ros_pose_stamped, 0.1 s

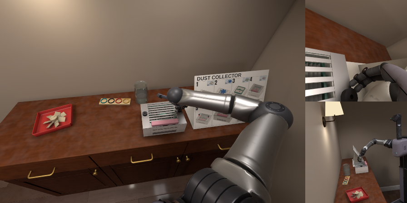R 415 -421 955, -1 1 -100, 24 -97 -1, 34, tips 13 16 104, 20 62 105, 5 63 105, -9 34 55. Base. Head -33 46. Camera 118 -47 1485, 58 -38 -72, -55 -83 0
pose: {position: {x: 0.4153, y: -0.4212, z: 0.9553}, orientation: {x: -0.993, y: -0.120, z: 0.003, w: 0.006}}
gripper: {position: 0.0336}
thumb: {thumb_x: 0.0126, thumb_y: 0.0163, thumb_z: 0.1043}
index: {index_x: 0.0197, index_y: 0.0624, index_z: 0.1054}
middle: {middle_x: 0.0052, middle_y: 0.0625, middle_z: 0.1054}
ring: {ring_x: -0.0087, ring_y: 0.0337, ring_z: 0.0549}
base: {forward: 0.0000, left: 0.0000, turn_left: 0.000}
head: {pan: -0.584, tilt: 0.798}

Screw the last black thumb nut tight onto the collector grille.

pose: {position: {x: 0.4159, y: -0.4195, z: 0.9546}, orientation: {x: -0.911, y: -0.413, z: 0.001, w: 0.002}}
gripper: {position: 0.0340}
thumb: {thumb_x: 0.0125, thumb_y: 0.0162, thumb_z: 0.1042}
index: {index_x: 0.0197, index_y: 0.0623, index_z: 0.1054}
middle: {middle_x: 0.0052, middle_y: 0.0633, middle_z: 0.1048}
ring: {ring_x: -0.0088, ring_y: 0.0338, ring_z: 0.0547}
base: {forward: 0.0001, left: 0.0002, turn_left: 0.000}
